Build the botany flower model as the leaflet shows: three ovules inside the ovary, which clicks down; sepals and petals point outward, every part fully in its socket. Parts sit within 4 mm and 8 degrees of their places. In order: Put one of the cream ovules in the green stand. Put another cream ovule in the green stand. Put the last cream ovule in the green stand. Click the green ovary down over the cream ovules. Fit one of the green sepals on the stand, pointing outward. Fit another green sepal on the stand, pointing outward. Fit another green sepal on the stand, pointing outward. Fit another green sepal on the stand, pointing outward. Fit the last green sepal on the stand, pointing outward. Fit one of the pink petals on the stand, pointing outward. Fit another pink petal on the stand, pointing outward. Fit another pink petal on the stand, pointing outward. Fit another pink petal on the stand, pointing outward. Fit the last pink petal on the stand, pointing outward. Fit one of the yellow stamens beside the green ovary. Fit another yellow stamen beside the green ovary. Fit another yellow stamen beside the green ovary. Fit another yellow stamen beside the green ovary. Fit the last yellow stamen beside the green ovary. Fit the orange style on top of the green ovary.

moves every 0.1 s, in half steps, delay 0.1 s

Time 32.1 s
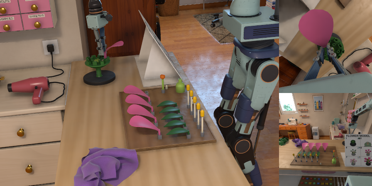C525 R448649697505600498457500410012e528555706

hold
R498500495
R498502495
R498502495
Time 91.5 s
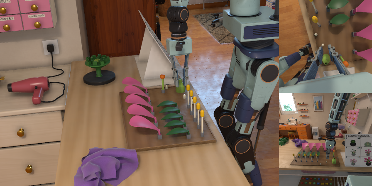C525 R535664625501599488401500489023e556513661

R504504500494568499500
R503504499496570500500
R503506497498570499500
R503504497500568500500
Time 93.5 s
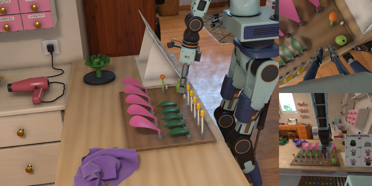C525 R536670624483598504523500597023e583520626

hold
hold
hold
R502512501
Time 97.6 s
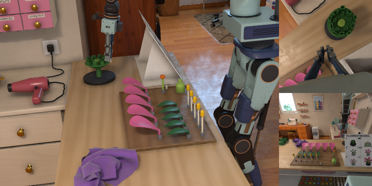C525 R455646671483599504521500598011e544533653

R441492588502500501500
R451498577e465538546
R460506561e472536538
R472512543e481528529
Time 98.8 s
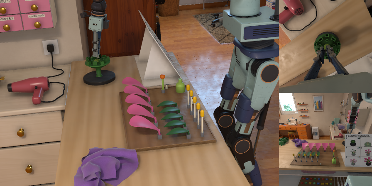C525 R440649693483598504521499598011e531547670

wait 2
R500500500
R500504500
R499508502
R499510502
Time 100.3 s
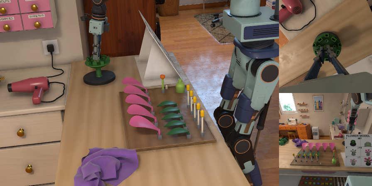C525 R440653694483598504521499598011e530549671

R500502500500500500505
hold
hold
R500490500
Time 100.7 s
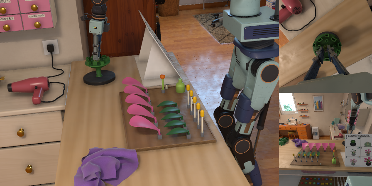C525 R440653694483598504521499598016e530549671

R501468498
R505450478500504500506
R515448441500510500500
R528458407500518500500
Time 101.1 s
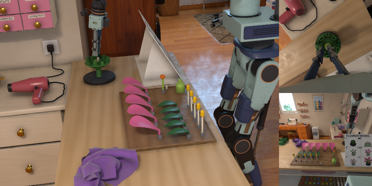C525 R441646691483598505523499597022e532545670

R540474391500528500500e542474414
R553486390500538500500
R566496391500546500500
R578498403502552501500
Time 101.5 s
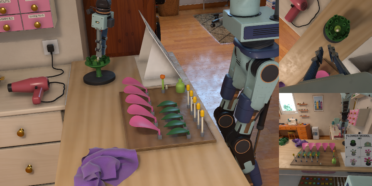C525 R451641667484598508545500589022e541538653

R592500416502558501500
R602500433500560500500
R612498449500560500500e582482429
R619500467501558498500
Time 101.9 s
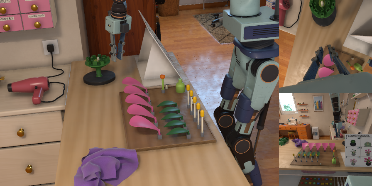C525 R474640649488598516582501558022e561532631

R626500481501554498500
R627502499501546498500
R626504512503540499500e581472475
R625514520502534496500e574476480
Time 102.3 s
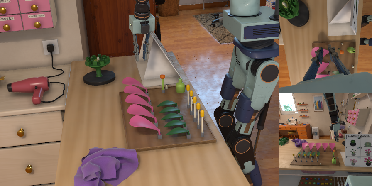C525 R498640648493598519596502529022e576527624

R619526527502526496500
R590550524502516496500
R546582514502508496500
R510596502
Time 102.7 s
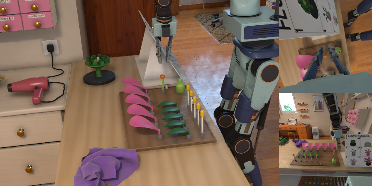C525 R520648652497598520599501513022e588523621

R498588499
R500568500
R500548500499500502500
R500532500e490520493
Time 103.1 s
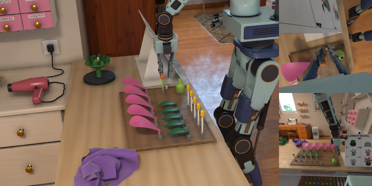C525 R520667652498598521599500512022e579534618

R500518500
R500510500
R500508500
R500506500
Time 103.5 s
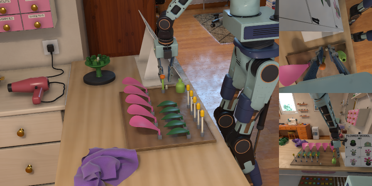C525 R520670652497598521599500512022e578536617

R500504500
R500502500
hold
hold
R500512500
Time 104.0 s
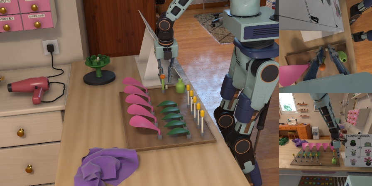C525 R520671652497598521599500512022e578537617

R502522501
R501522503
R500518500
hold
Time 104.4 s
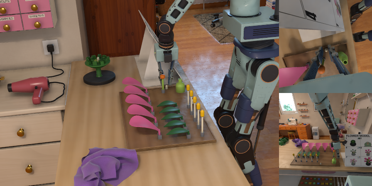C525 R520674652497598521599500512022e576539617

R500504500
hold
R500502500500500500486
hold
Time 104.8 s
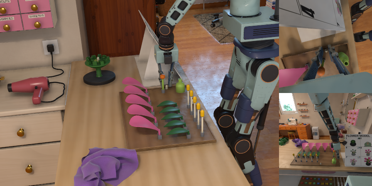C525 R520676652497598521599500512022e575540617

hold
hold
hold
R500500500500500500496
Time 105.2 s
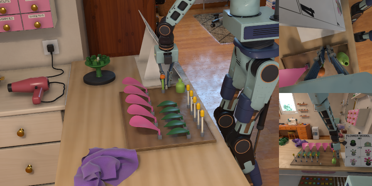C525 R520676652497598521599500512011e575540616

hold
hold
R500474500
R500444500
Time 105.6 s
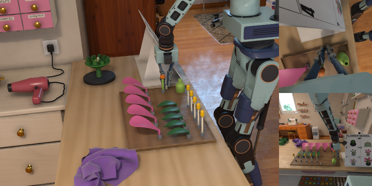C525 R520674652497598521599500512011e576538617

R502416501
R502396501
R498382499e557440514
R490384498e550452516
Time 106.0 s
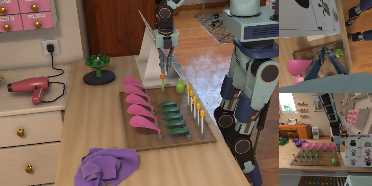C525 R520656652497598520599501512011e583528619

R452408485e513482510
R410442476501498498500e467516501
R384474481
R374492497500498500500
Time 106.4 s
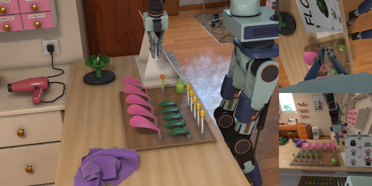C525 R507638649497598521599500513011e586524622

R376502518499496502500
R381504533
R386504550499496502500
R390504565499496502500e413546549
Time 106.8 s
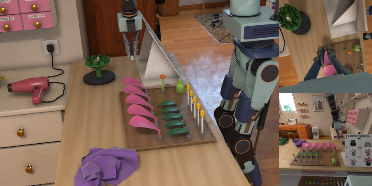C525 R481638653498598521599499514011e566534626

R398504577
R406504585499496502500
R410504594
R419506595
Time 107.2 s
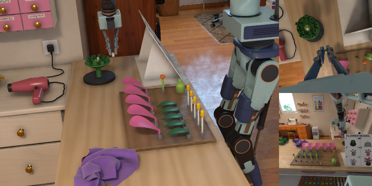C525 R460639670498598521599498517011e547544639

R428508595498498504500
R436512590
R447514575
R461518559
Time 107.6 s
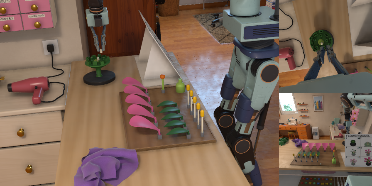C525 R446641690497598521598499518011e533553657

R473520541
R484522526
R493518512
R498512504
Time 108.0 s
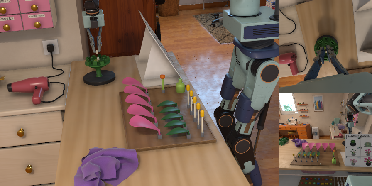C525 R440645698497598521598500518011e528560668

R500508500
R499508497
R498506499
R500504500
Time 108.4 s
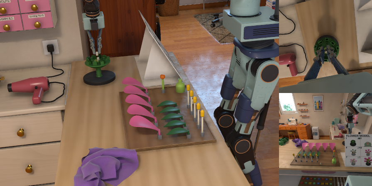C525 R440647698496598521598500518011e528562668

hold
hold
hold
R502502501
R504504502
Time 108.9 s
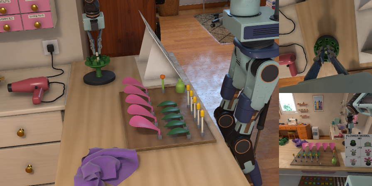C525 R440648698496598521598500518011e528562668

R504506502
R502508501
R499510502
R499510502
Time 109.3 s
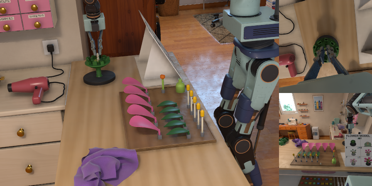C525 R441649698496598521598500518011e528562667

R502510501
R500510500
R500510500
R500508500
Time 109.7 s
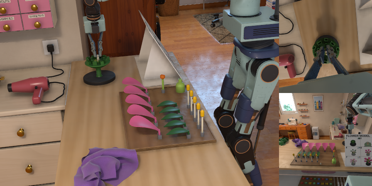C525 R441651699496598521598500518011e528563668

R500508500
R500510500
R500508500
hold
